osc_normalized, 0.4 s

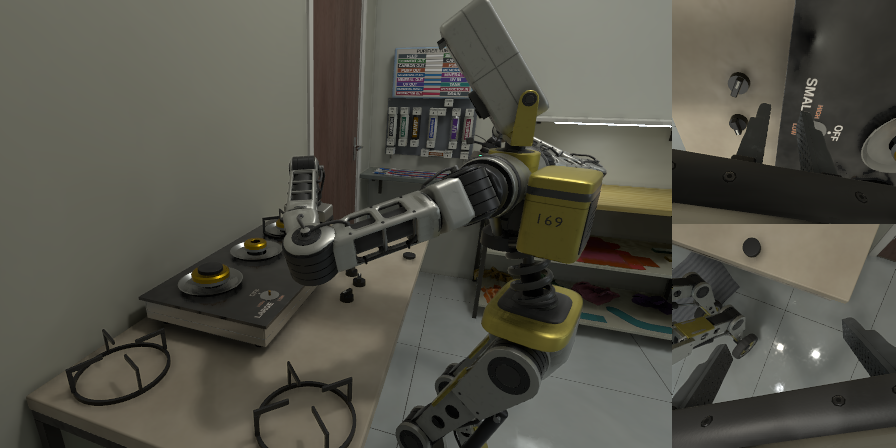R 275 -413 235, 28 38 -88, 81 -59 0, 110. L 418 241 157, 5 -16 -99, 97 24 1, 27. Base. Camera -187 874 517, 61 -73 -32, -77 -64 2

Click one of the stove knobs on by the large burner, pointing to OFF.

[0.000, 0.000, 0.000, 0.000, 0.000, 0.000, -1.00, -0.292, -0.362, -0.335, 0.194, 0.020, -0.271, 0.51, 0.000, 0.000, 0.000]
